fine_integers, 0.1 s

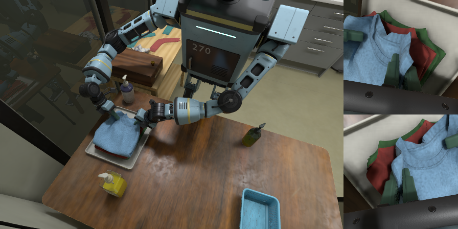R 478 -359 69, -6 45 -89, 11 89 44, 8. L 461 -237 66, 11 -62 -78, -16 76 -63, 8. Base. Camera 836 118 871, -53 -22 -82, -43 90 4
47840,-35917,6885,-1397,-29744,-6969,759,46114,-23677,6579,-2924,29014,-10285,761,0,0,0

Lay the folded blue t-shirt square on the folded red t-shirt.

47932,-36038,6982,-1577,-29580,-6979,1759,46043,-23561,6782,-2975,29097,-10273,2261,0,-1,0
